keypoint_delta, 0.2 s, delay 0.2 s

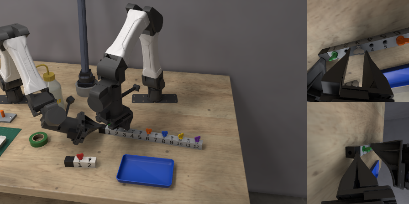R -191 678 830, 87 45 19, 44 -89 9, 0. L -95 666 816, 0 100 -2, 77 -1 -64, 32. Camera 710, 1 57 82, 100 -1 0

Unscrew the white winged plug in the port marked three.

R500500500500500500500500500 L500499502459500481542500519
